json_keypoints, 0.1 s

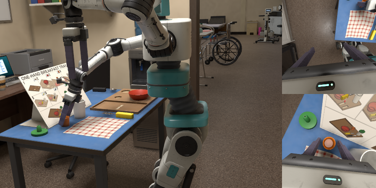R 583 39 791, 40 2 -91, 4 -100 0, 75. L 348 366 1109, 0 0 -100, 0 -100 0, 128. Base. Camera -89 1482 1331, 17 -95 -26, -98 -17 -4
{"right": {"points": [534.3, 36.9, 901.1, 580.6, 86.3, 791.3, 584.8, -8.4, 791.4]}, "left": {"points": [348.0, 365.7, 1229.0, 348.1, 291.7, 1109.0, 348.0, 439.7, 1109.1]}, "base": [0.0, 0.0, 0.000]}

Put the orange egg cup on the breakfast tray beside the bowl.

{"right": {"points": [534.4, 36.6, 901.2, 581.4, 68.5, 791.4, 584.1, 8.7, 791.4]}, "left": {"points": [348.1, 365.5, 1229.0, 348.2, 291.6, 1109.0, 348.1, 439.6, 1109.0]}}
